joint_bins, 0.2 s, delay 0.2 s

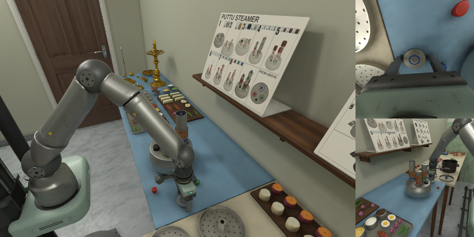R joints 8 36 -22 107 19 41 -41, 492 -212 856, 0 0 -100, 0 100 0, 76. Torso joints 493. Base. Camera 320 -647 1510, 30 80 -52, 93 -37 -4

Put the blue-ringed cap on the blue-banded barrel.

128 128 128 128 128 128 128 108 128 128 128 128
